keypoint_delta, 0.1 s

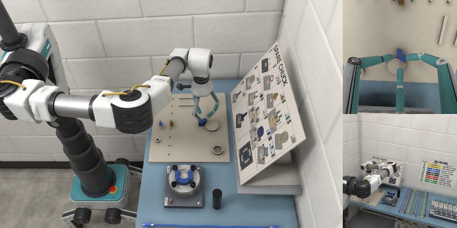R 35 1010 837, 0 100 -1, 52 1 86, 33, tips 0 -23 200, 20 12 199, -19 12 199. Base. Camera 1073, -7 76 64, 100 9 0

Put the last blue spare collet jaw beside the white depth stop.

R501521500498501495503501503i500500500m500500500 B500500500
